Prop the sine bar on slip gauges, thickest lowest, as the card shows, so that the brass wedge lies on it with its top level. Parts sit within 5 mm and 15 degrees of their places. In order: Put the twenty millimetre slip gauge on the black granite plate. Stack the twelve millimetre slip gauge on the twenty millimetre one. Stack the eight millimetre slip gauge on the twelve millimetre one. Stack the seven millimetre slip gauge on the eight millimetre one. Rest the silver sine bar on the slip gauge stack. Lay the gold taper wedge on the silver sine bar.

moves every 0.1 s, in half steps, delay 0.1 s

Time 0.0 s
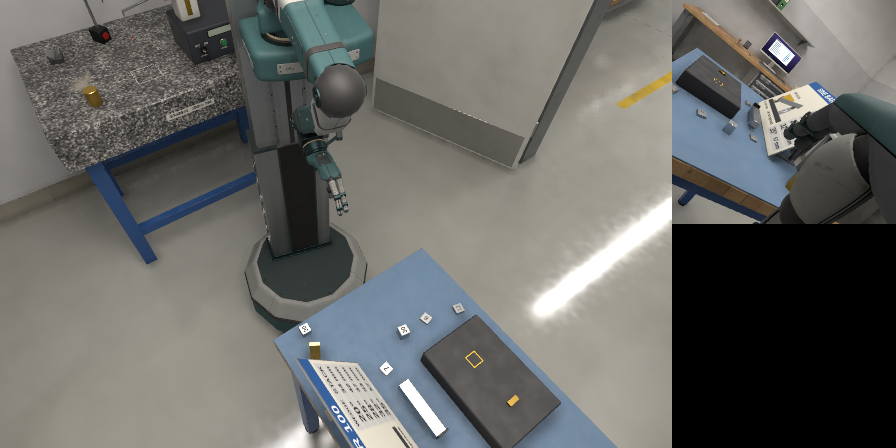C553 R501724437520588457529453416096t515488623i521606624m504606625e502628423

hold
Rm500498500
Ri498500500m500481499
Ri496500500m500456485
Ri495500500m501445462
Rm502459456
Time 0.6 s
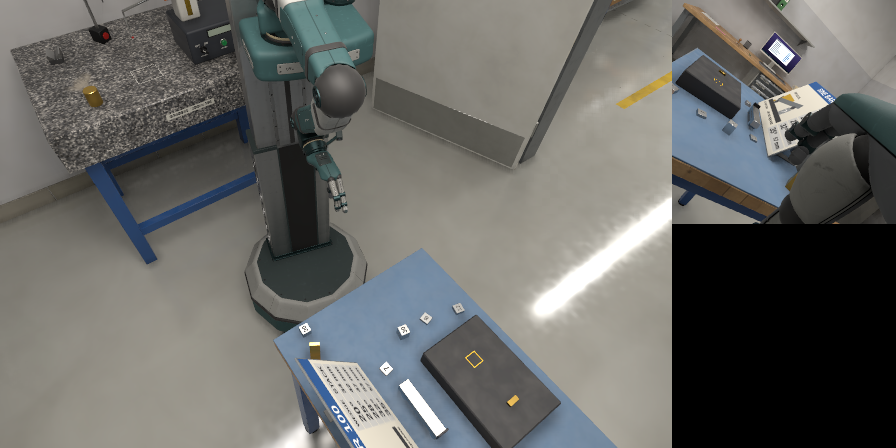C553 R501724437520588457529453416086t515488623i518605624m504572617e502628423

Ri498500500m502482469
Rm501496487
Rm500499494
Rt500501500i499499500m500500495
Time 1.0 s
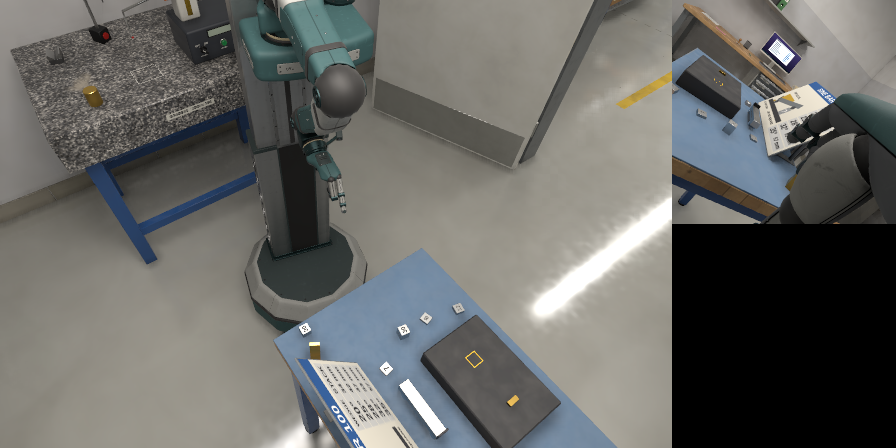C553 R501724437519588457529453416071t515488623i516605624m506544578e502628423

R491500491502506499500t500511501i499489501m500500497
R480500476503514497500t500514501
R466500463506522493500t500513499i500486496
R450502452507530490500t500511493i500487489
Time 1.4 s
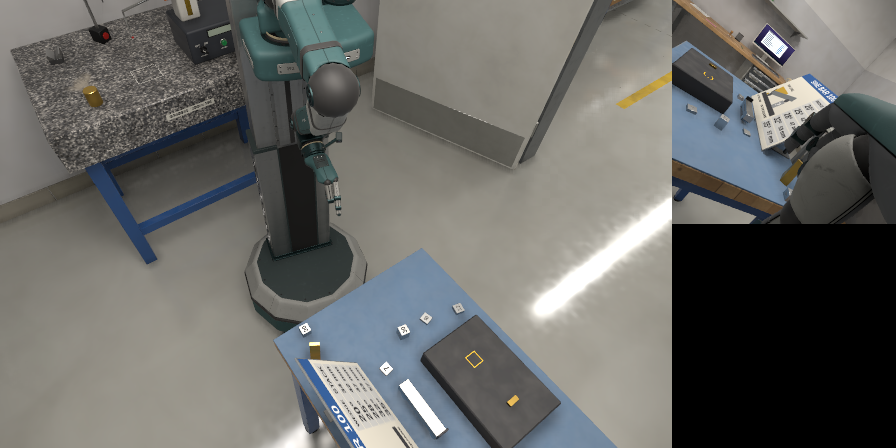C553 R499724434518589458522454414054t515499624i515594625m506543575e499627422

R439500448507534490500t500513485i501486483
R433498449507534490500t500511485i501489487
R428498452507536490500t501511489i501497493
R422496454504536489500t501504495i501497498
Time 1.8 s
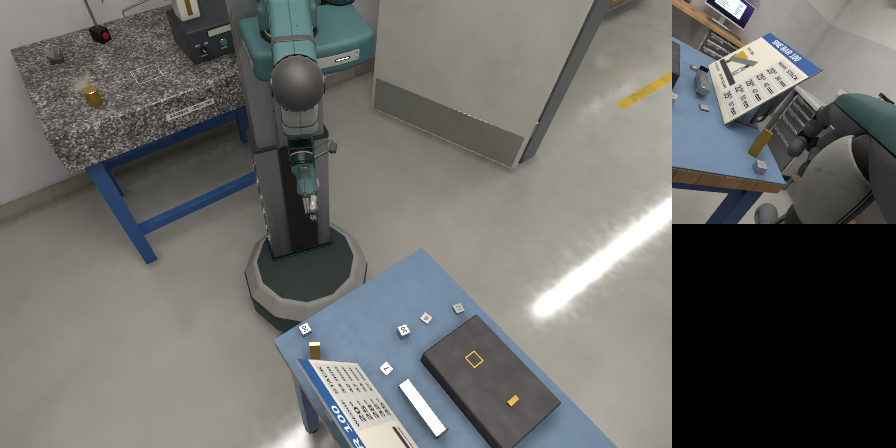C553 R485724423515590458496458409030t516515610i516577608m506543575e483620417

R418494460504536489500t499500500i501495499
R414494464504536489500t500503499i501492499m500500497
R412494470502534490500t500502499i500499500m500500499
R409492473502534490500t501507498i500498500m500500498
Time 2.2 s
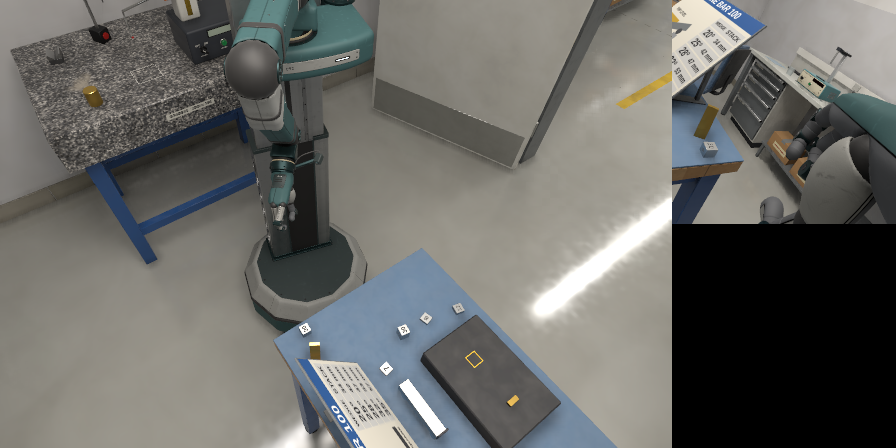C553 R468723414512590457469462413023t516519607i517571607m506544573e465613417

R405490479501536488500t500501500i499503501m500500501
R401490485501536488500
R398490493502536490500
R398488498502534490500m500500501
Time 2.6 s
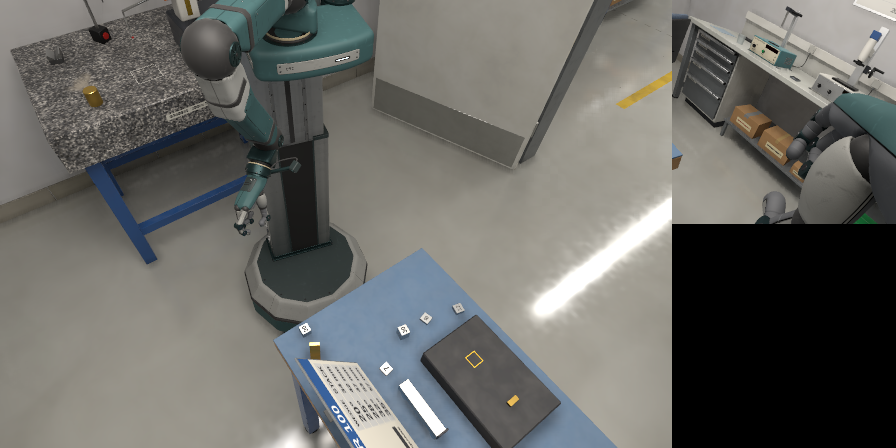C553 R448722410508589456444468424022t516521607i516573608m506543574e447605421

R397486505500536489500
R395486510500536489500
R394484517500536489500
R394484524498536490500
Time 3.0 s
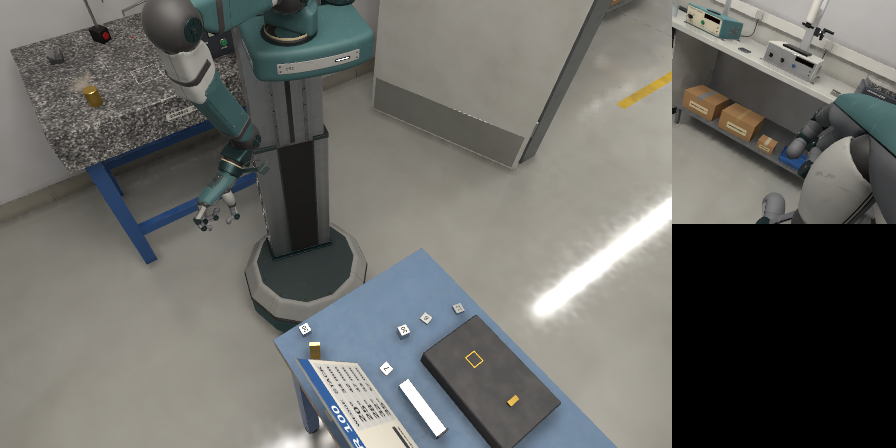C553 R425719411504589454423473442023t516521607i516574608m506543574e431598429

R398484531498534490500
R398482537498534490500
R400482545498534490500
R402480551497534493500
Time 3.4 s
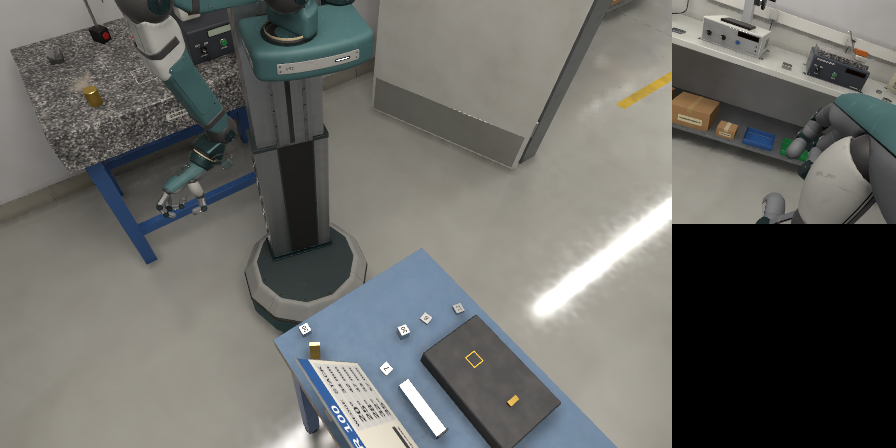C553 R404715417499588452409479464023t516521607i516574608m506543574e417591440

R404480554497534493500
R408480559496534491500
R413480566496534491500
R418478570495532494500
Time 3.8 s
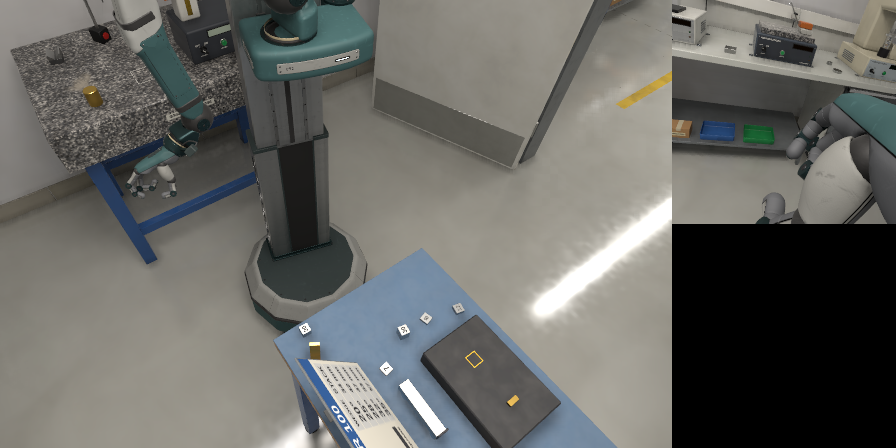C553 R383711428493586450402486489023t516521607i516574608m506543574e408584454

R421478573495532494500
R424478579495532494500
R428478583495532494500
R433476585495532494500
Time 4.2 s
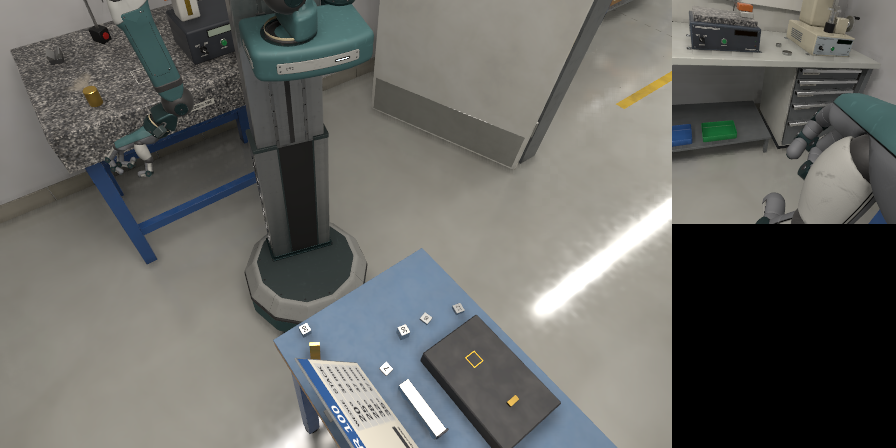C553 R366706444485584449401491514023t516521607i516574608m506543574e402578468

R439476589495532494500
R444476594496530495500
R450478588494528496500
R458480583494526496500
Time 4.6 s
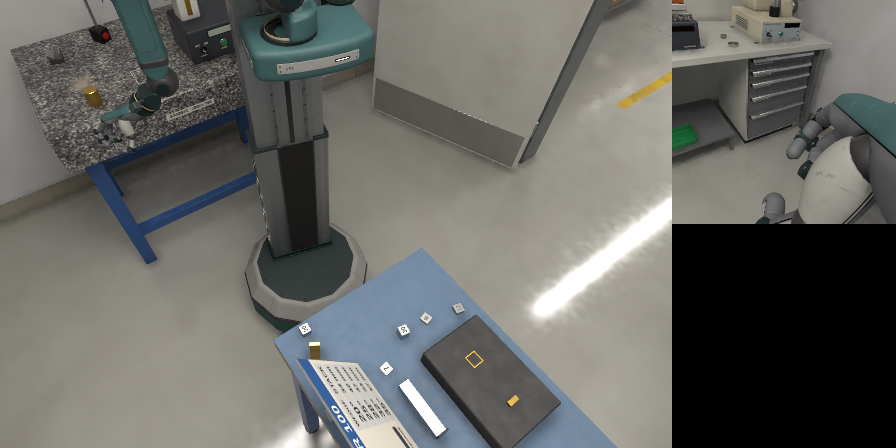C553 R353701462477583449407497536023t516521607i516574608m506543574e400573482

R471484566497520497500
R481488546499514498500
R490494526499508498500
R495498513
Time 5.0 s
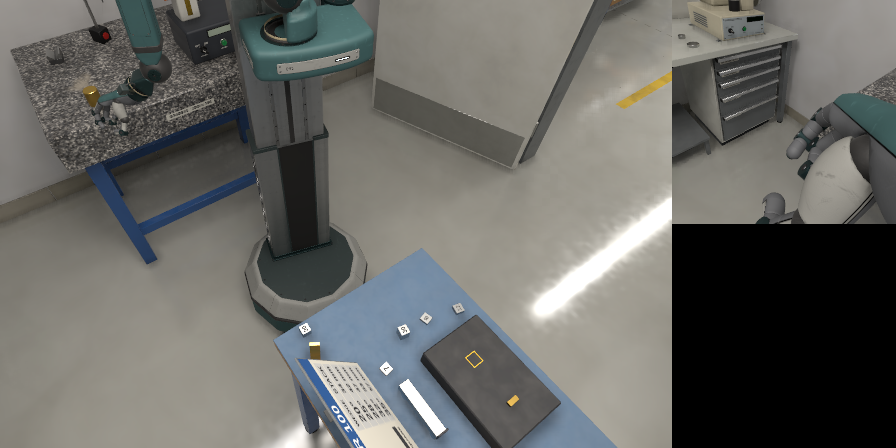C553 R347697474472582450412500548023t516521607i516574608m506543574e400569491

hold
hold
hold
R502504499
R502512499e500512500
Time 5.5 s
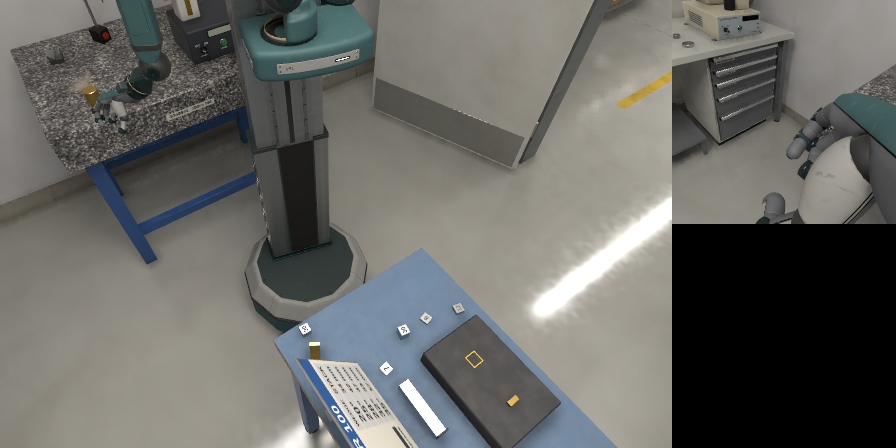C553 R347698475472582450413500549023t516521607i516574608m506543574e400569492

R500522500e500524500
R500532500e500534500
R500542500e497542499
R500550500e496550500
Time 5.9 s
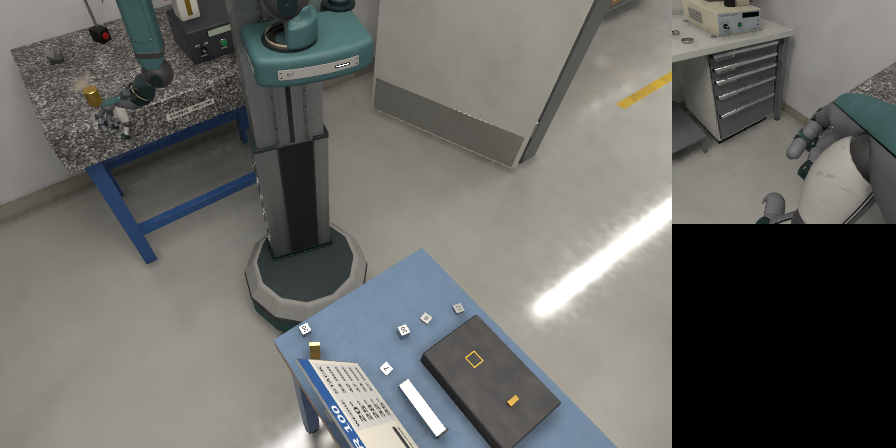C553 R347704475472582450413500549023t516521607i516574608m506543574e400574492

R500546500e497548499
R500542500e500542500
R500540500e500540500
R500540500e500542500
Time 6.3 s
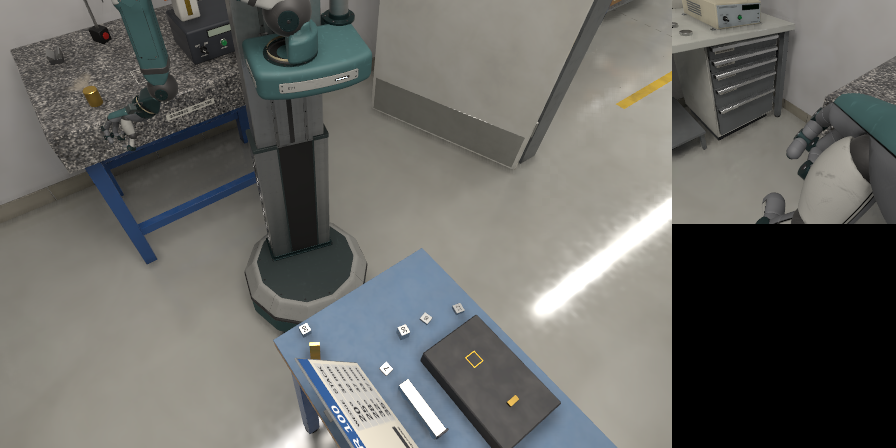C553 R347714475472582450413500549023t516521607i516574608m506543574e399584492

R500542500e500542500
R500542500e500542500
R500538500e500540500
R500536500e500536500
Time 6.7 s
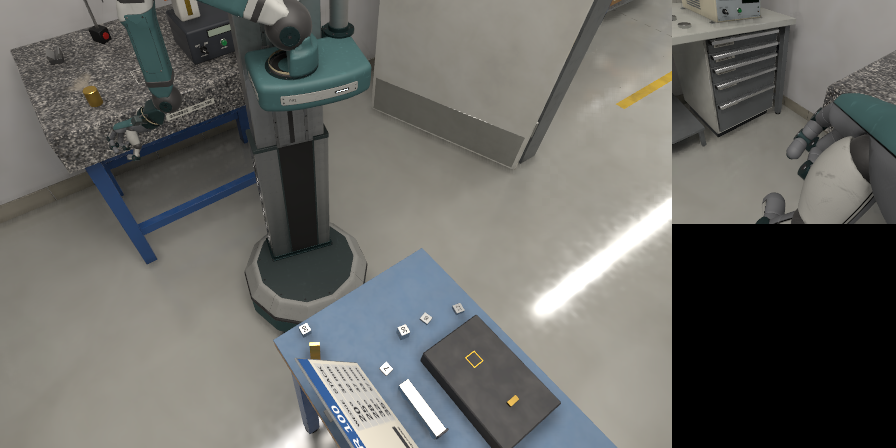C553 R347723475472582450413500549023t516521607i516574608m506543574e399593492

R500538500e500538500
R500540500e500540500
R500538500e500540500
R500536500e500538500
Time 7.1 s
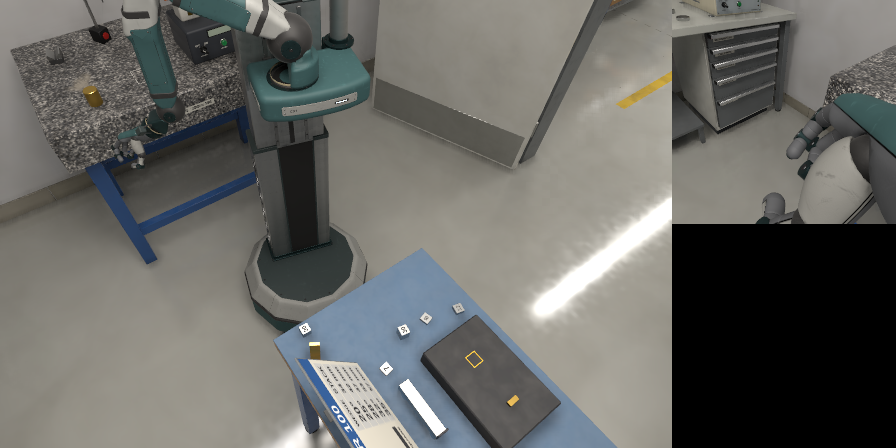C553 R347731475472582450413500549023t516521607i516574608m506543574e399602492

R500538500e500538500
R500538500e500540500
R500536500e503538501
R500534500e504534500
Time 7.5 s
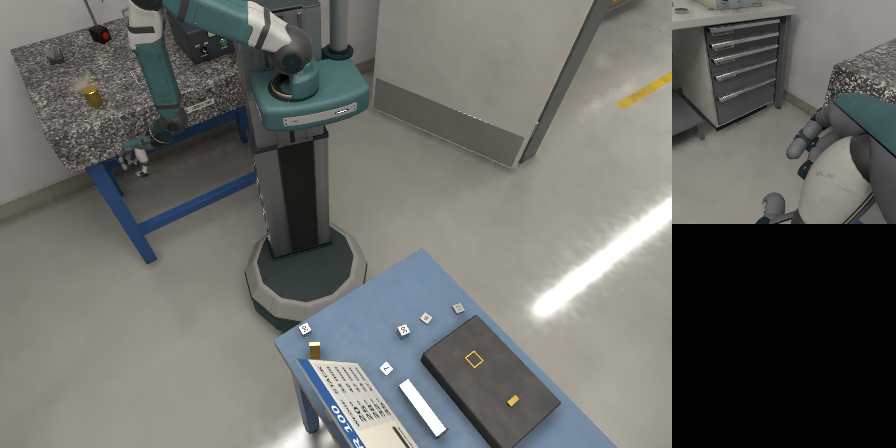C553 R347740475472582450413500549023t516521607i516574608m506543574e399610492

R503528501e507528501
R503516501e504518500
R500506500
hold
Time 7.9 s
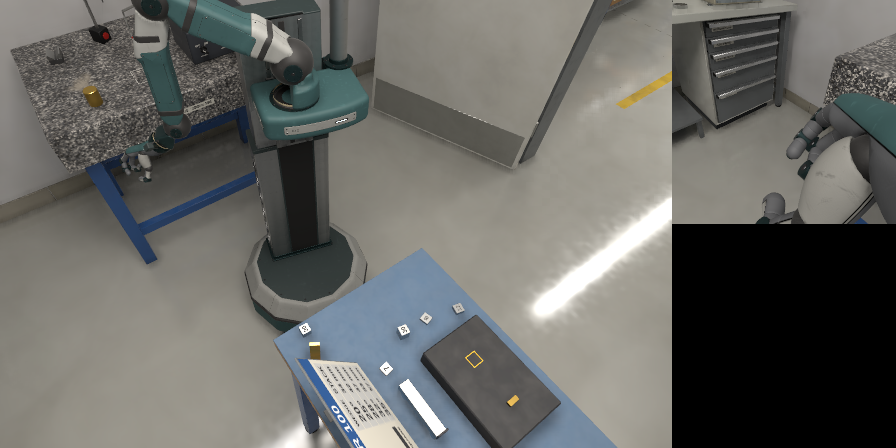C553 R347744475472582450413500549023t516521607i516574608m506543574e400616492

hold
hold
hold
R500510500
R501520502501500502500
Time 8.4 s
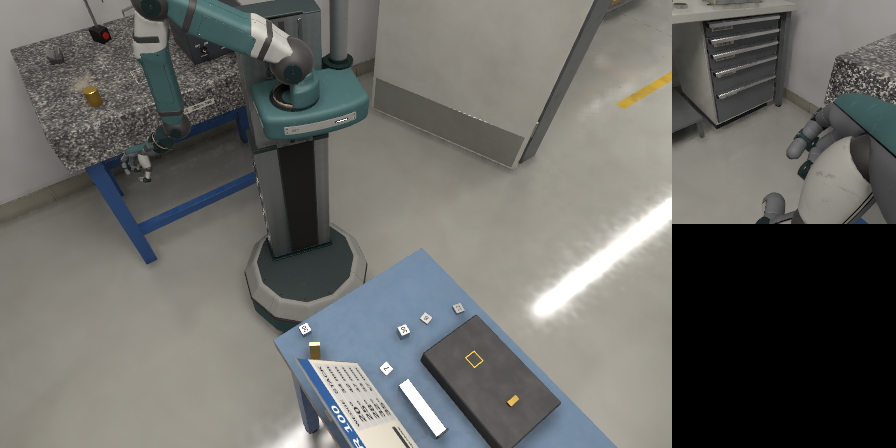C553 R347744475472582450413500549023t516521607i516574608m506543574e400616492

R501522502
R500518500
hold
hold
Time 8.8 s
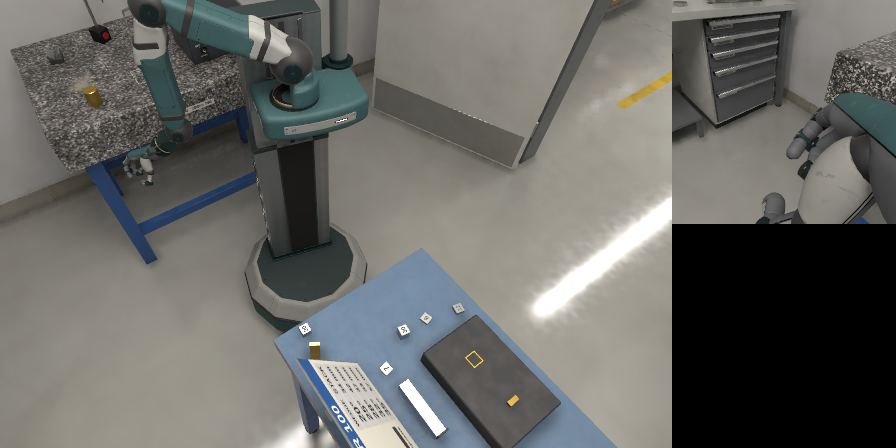C553 R347749475472582450413500549023t516521607i516574608m506543574e398620491

hold
B500500502
B502500508
B504500518
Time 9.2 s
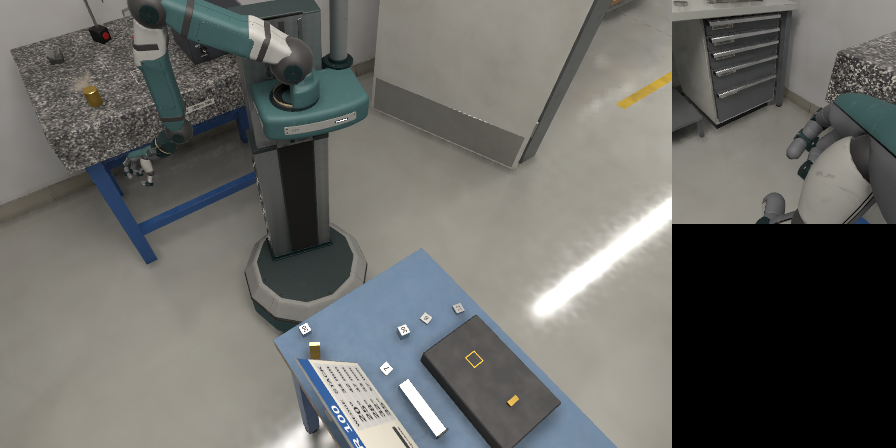C553 R347749475472582450413500548023t516521607i516574608m506543574e398620491

B507500528
B509500536
R502500499 B510500544
B512501552
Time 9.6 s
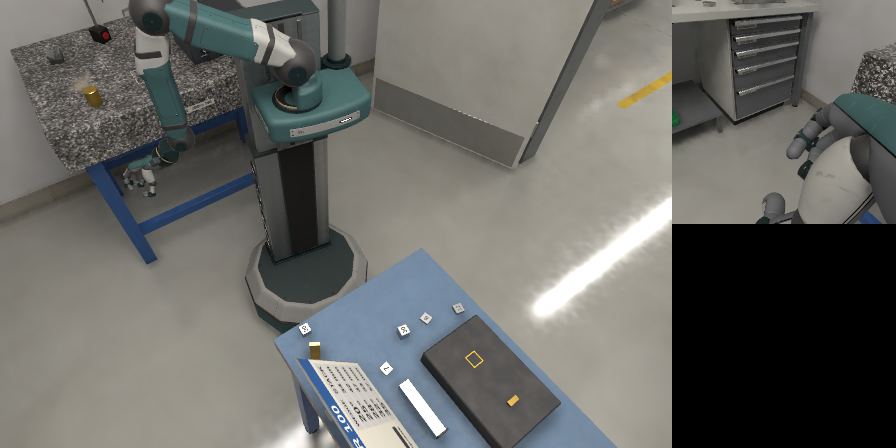C553 R353749461477582448409500540023t516521607i516574608m506543574e401620484

B514501560
R501500497 B515501565
B516501570
R500500500500500500500 B517501575
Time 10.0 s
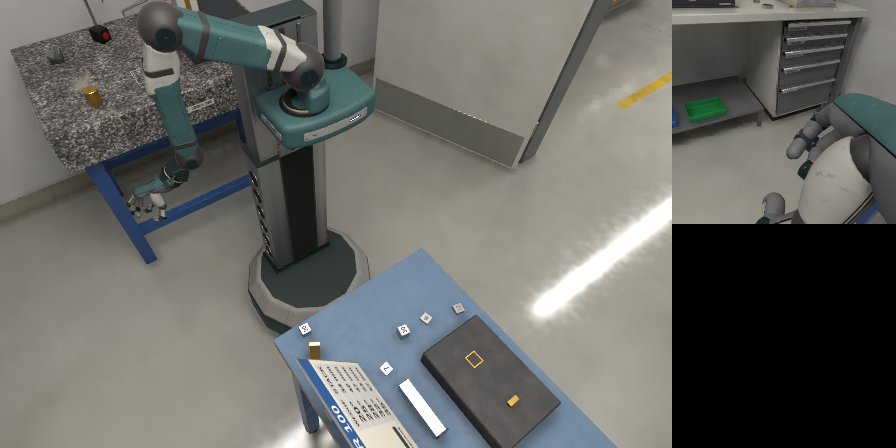C553 R368749436487582444403500523023t516521607i516574608m506543574e410620467

B518501578
B519501580
R502500499 B519502581
B519502582
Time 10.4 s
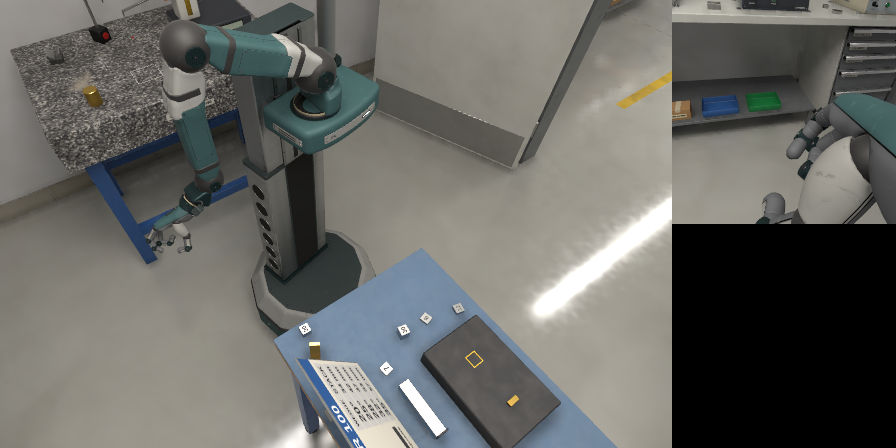C553 R393749407500582443400500499023t516521607i516574608m506543574e426620448

B519502580
B518501576
B517501573
B517501571
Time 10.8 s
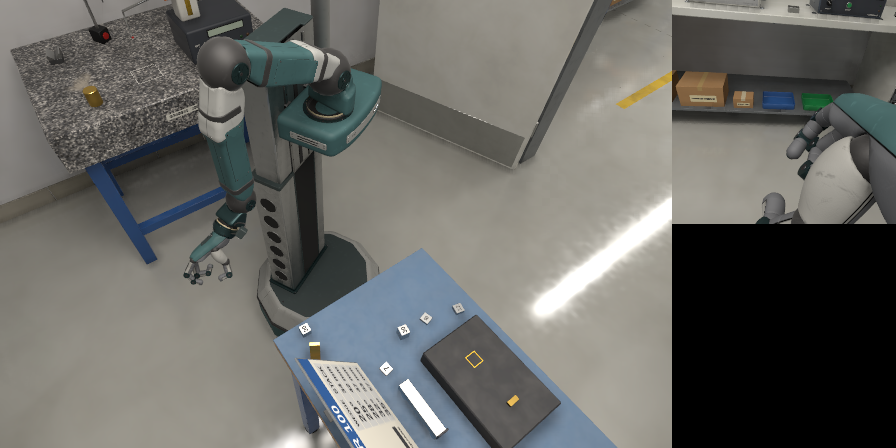C553 R425749386514582444403500475023t516521607i516574608m506543574e447620433

R500500500 B516501566
B514501559
B512501551
R498500501 B510501544
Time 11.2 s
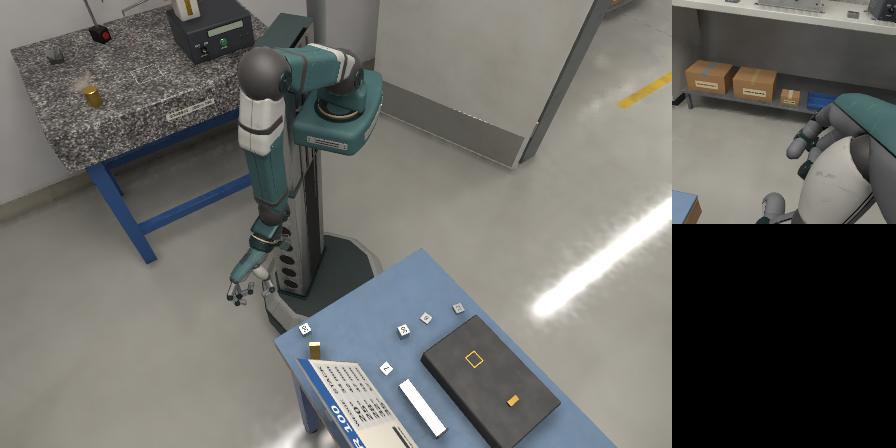C553 R453749374524582448410500457023t516521607i516574608m506543574e467620425

B508501536
B506501527
R498500501 B504500518
B502500508
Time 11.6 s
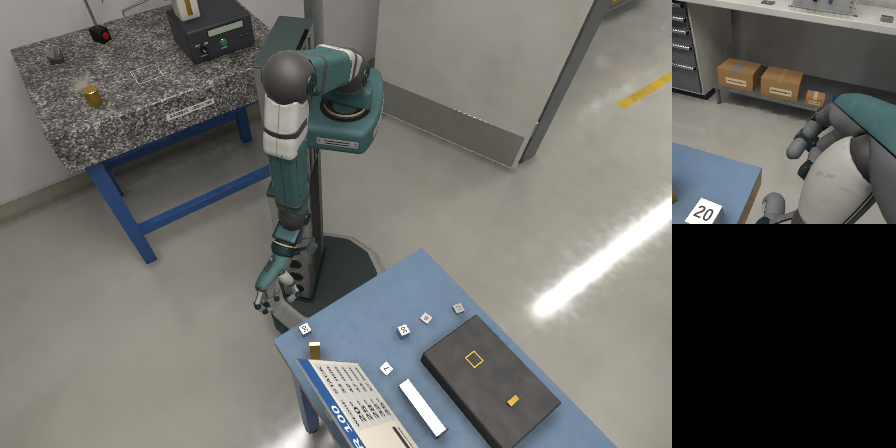C553 R469749370529582451414500448023t516521607i516574608m506543574e479620422

hold
hold
R515512489500496500500
R529524476497494499500
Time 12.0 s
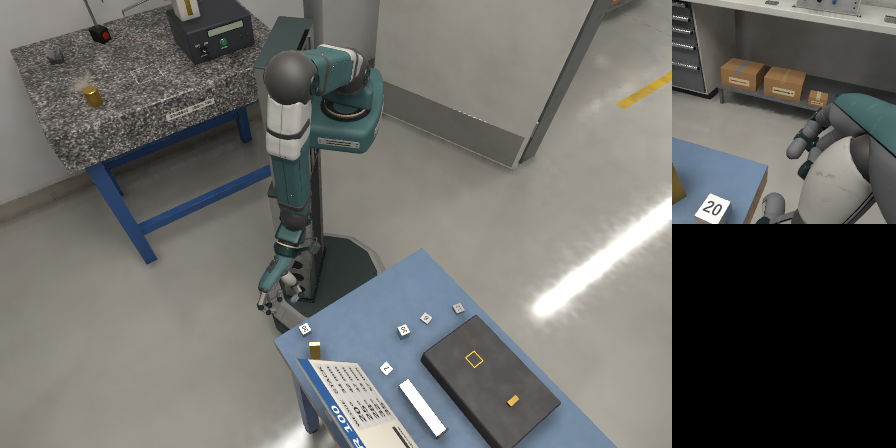C553 R470749370530582451415500447023t516521607i516574608m506543574e480620422

R542534468497492497500
R548540465497490497500
R542540472497492499500
R530536480497494499500
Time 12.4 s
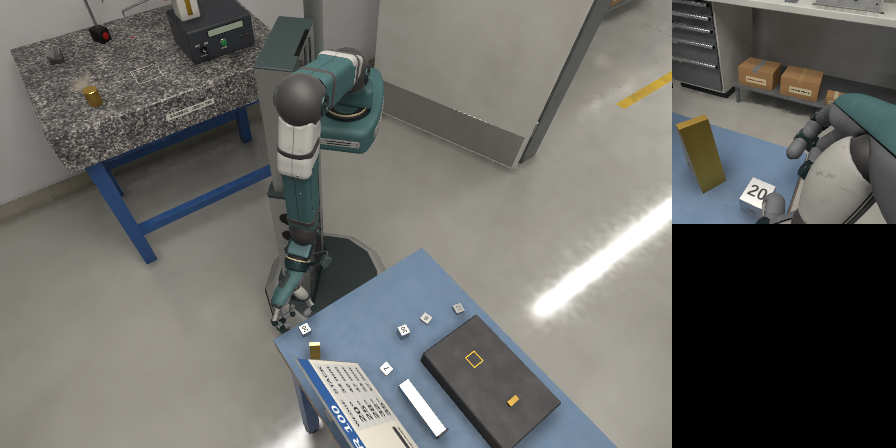C553 R479757363534580451419500442023t516521607i516574608m506543574e484628416

R517530488
R508524494500498500500
R504514498
hold
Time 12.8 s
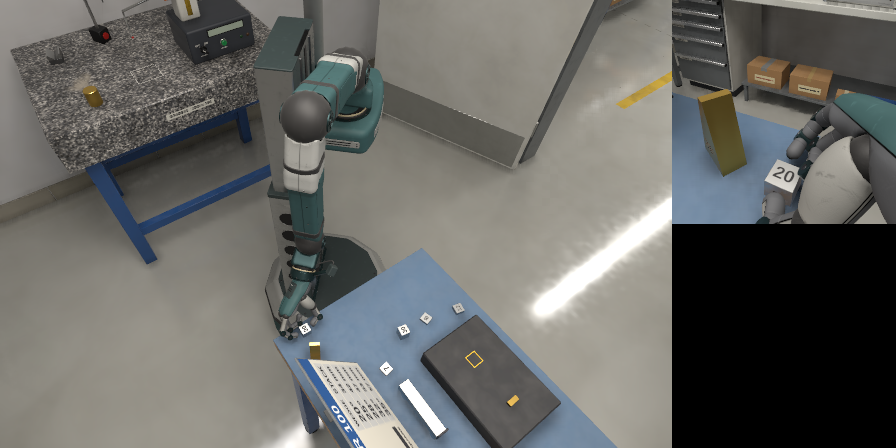C553 R482763361536580452420500440023t516521607i516574608m506543574e487635413

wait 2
Rt501505500i501495500
hold
Ri501495500
Ri500495500
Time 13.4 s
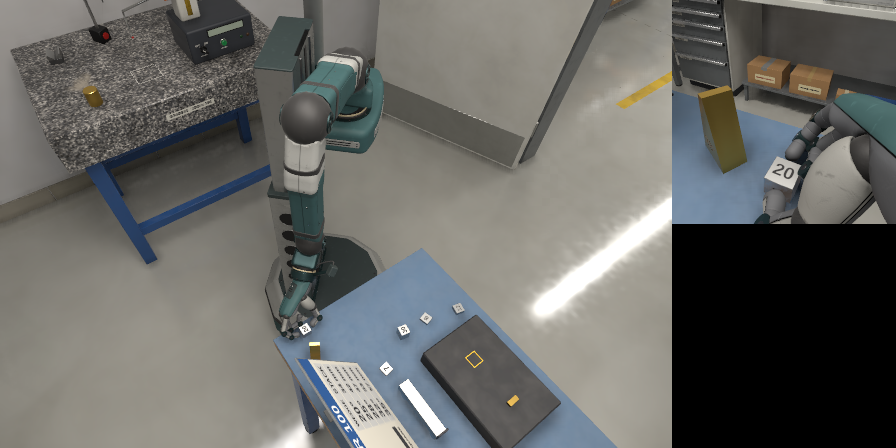C553 R482763361536580452420500440018t517524607i517570608m506543574e487636413

Rt500501500i500495500
Rt500502500i500495500
Rt501503500i501495500
Rt500504500i500497500
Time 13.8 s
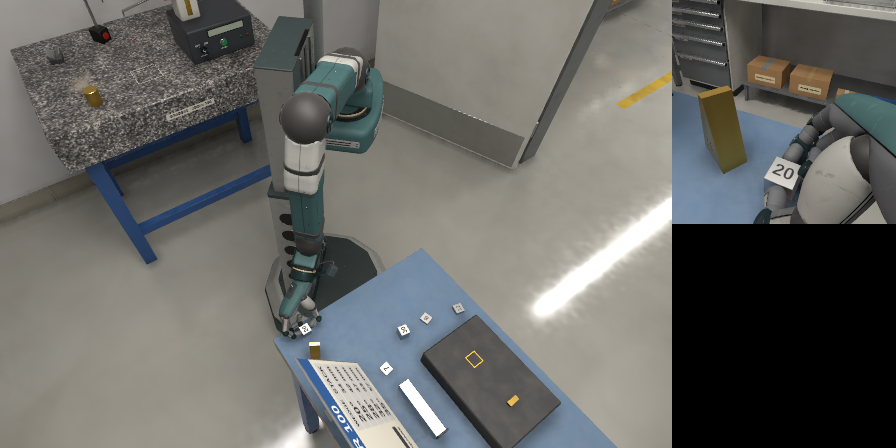C553 R482763361536580452420500440012t517526607i517565608m506543574e487636413

Rt500500499i500498499
Rt500503498i501496498m500500498
Rt500506497i501493496m500500497
Rm500500497
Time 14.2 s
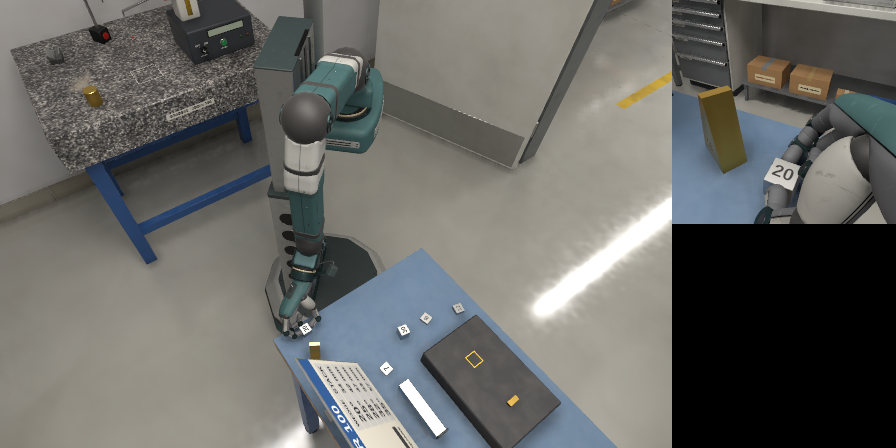C553 R482763361536580452420500440010t517528606i518563608m506543573e487636413

R500486500t501507497i502492496m500500497
R499464498m500500497
R495444489m500500497
R487430471m500500497
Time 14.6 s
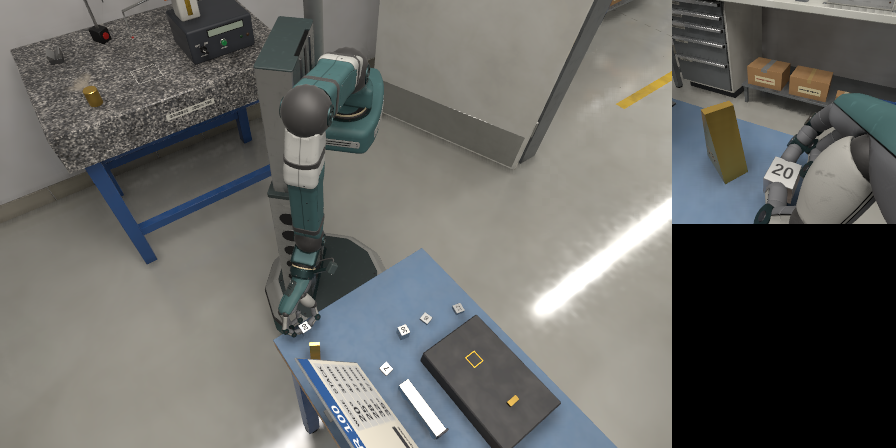C553 R482758360536580452420500440010t518529606i519563608m506544569e487632414

R480422456
R477420453503500501500i500491496m500500497
R478416455
R477414460501500502500m500500497
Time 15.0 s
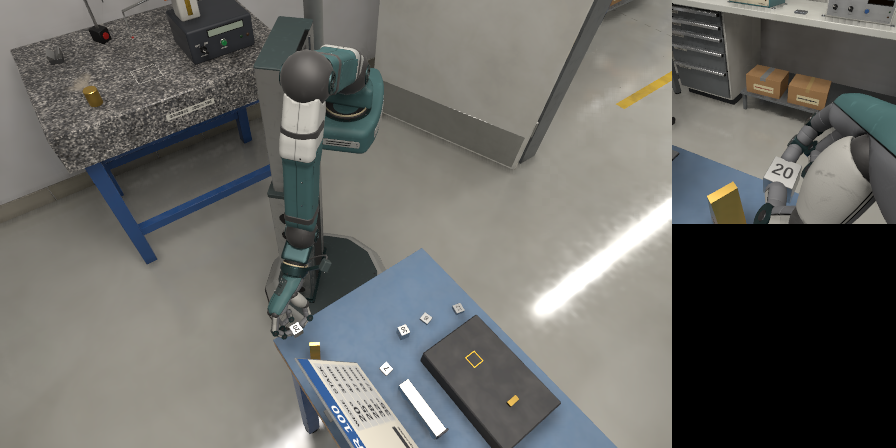C553 R478742352535581452420500440010t518529607i518563608m506544566e488619420

R477412464501500502500
R479410468
R481414473503502501500t500506497m500501499
R485422481
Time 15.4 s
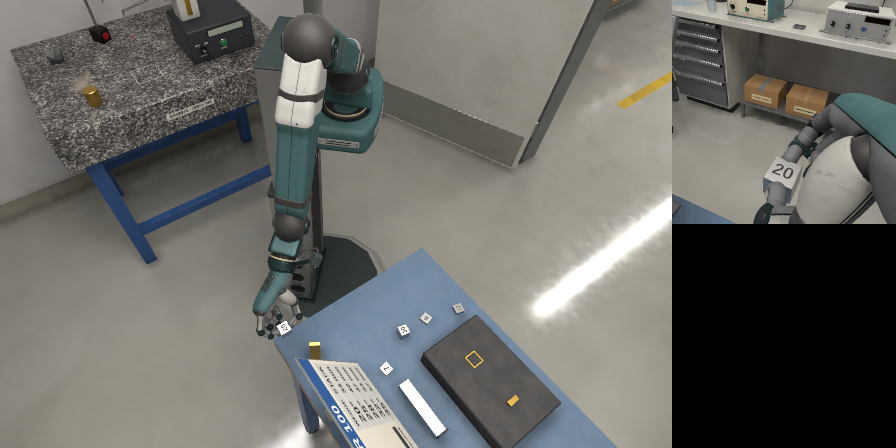C553 R473722344534581453419499441010t518529607i518564608m506544563e489607429

R490440487
R491458491
R496474495
R499488498
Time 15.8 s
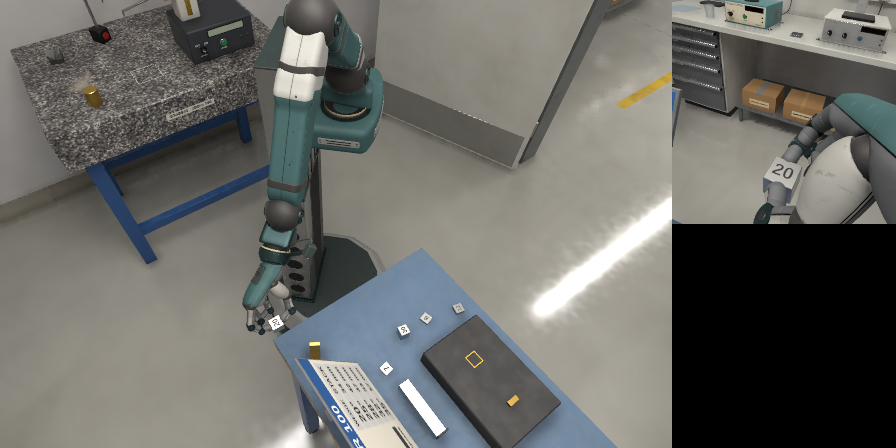C553 R471711341533582453419500441010t518529607i518563608m506545563e490600435

hold
hold
hold
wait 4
B501500503
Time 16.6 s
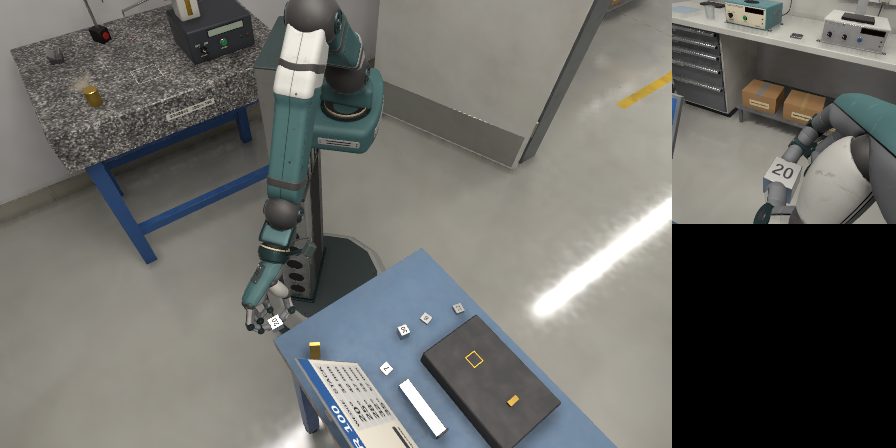C553 R471710341533582453419500441010t518529607i518563608m506545563e490599436

B502500511
B503500523
R503500501 B505500535
R503500501 B507500546
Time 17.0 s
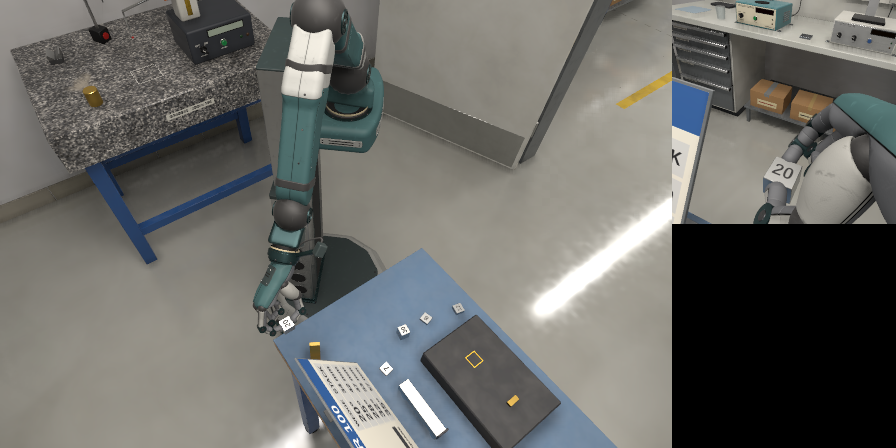C553 R479710340536582455422500438010t518529607i518563608m506545563e493599436

B508500555
R502500499 B509501563
B511501570
R503498501 B512501574
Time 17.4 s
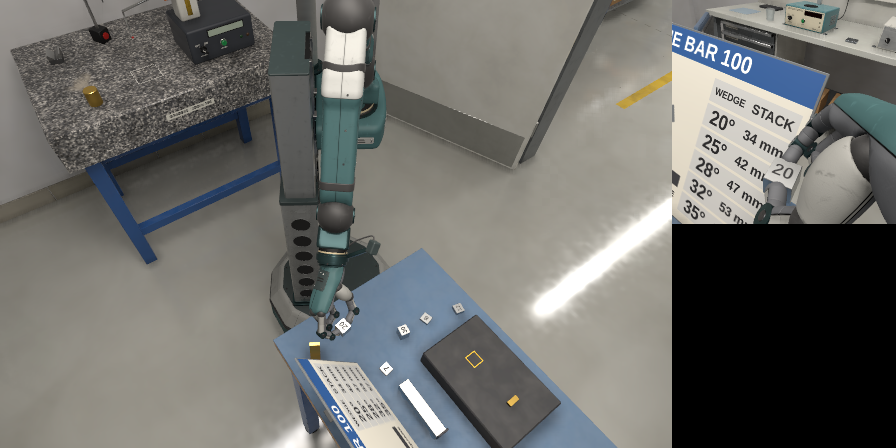C553 R510710340543582462434500425010t518529607i518563608m506545563e506599436

B512501575
B511501576
B511501576
B511501573
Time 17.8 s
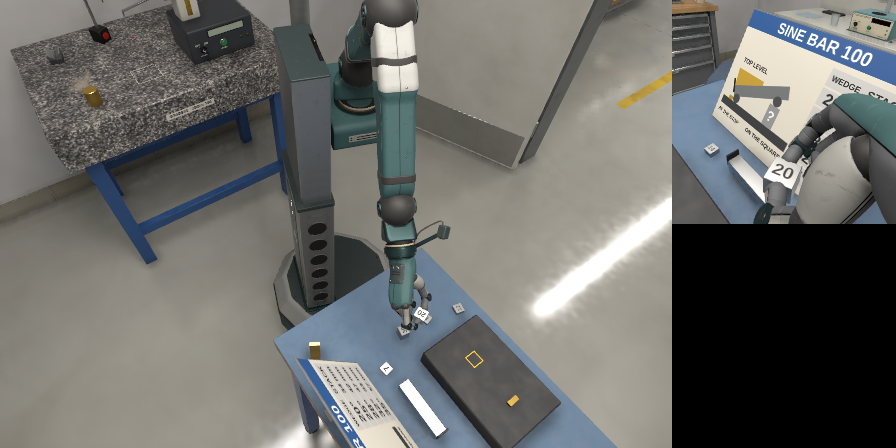C553 R550710348551582473453500412010t518529607i518563608m506545563e524599441

B511501567
B510501561
Rt499506497 B508501553
R497500499 B506500543
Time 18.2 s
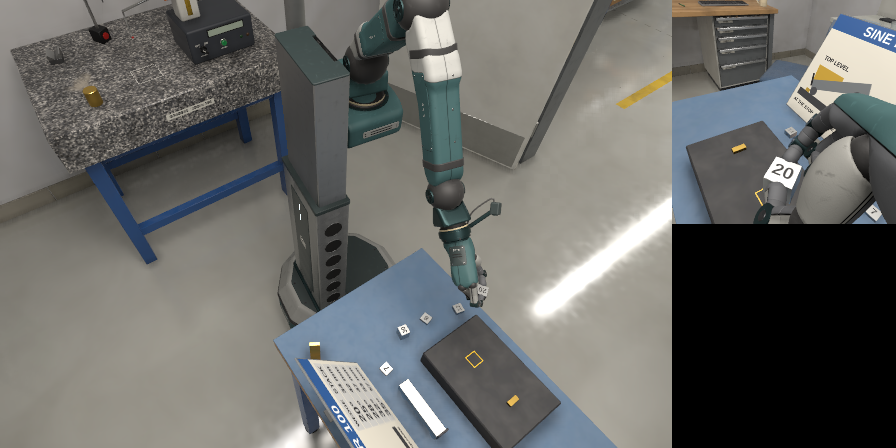C553 R583710362555582483472500404010t518529607i518563608m506545563e539599448

B505500532
B503500521
hold
R497498499 B504500497
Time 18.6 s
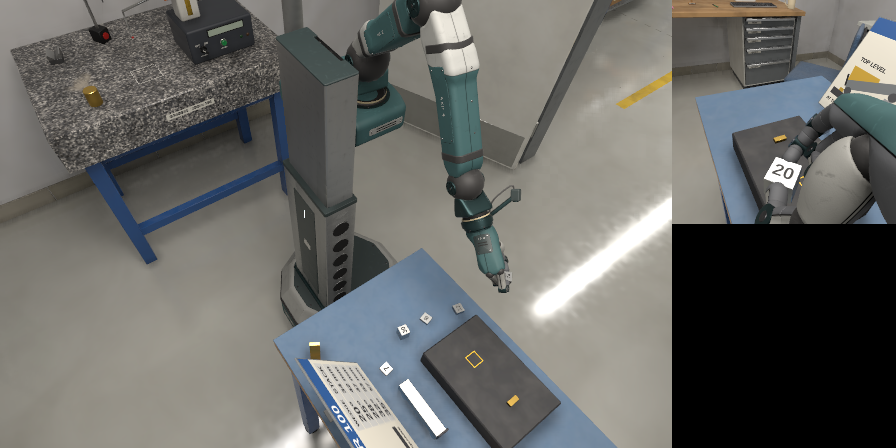C553 R595710370556582488480500402010t517529607i518564608m506545563e546599453

B513500485
B523500472
R506500504 B531499461
B540498450
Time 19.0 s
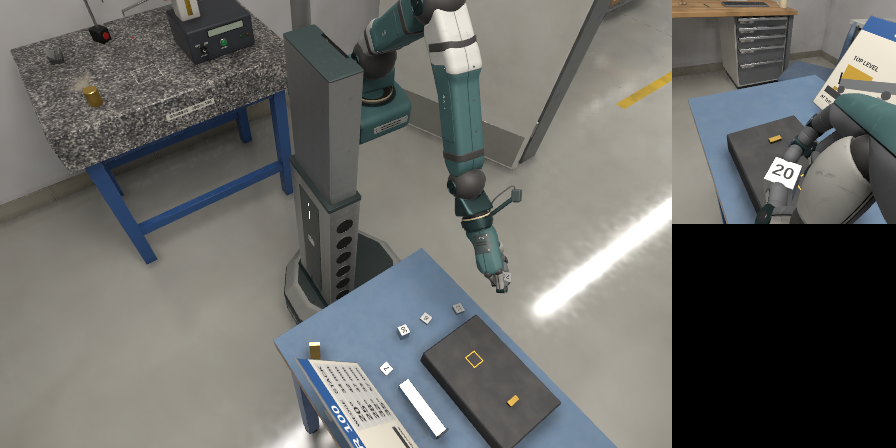C553 R594710369555582485475500403010t517529607i518564608m506545563e548599454

R497500499 B548498442
R500500500 B554497436
B559496429
B563496424
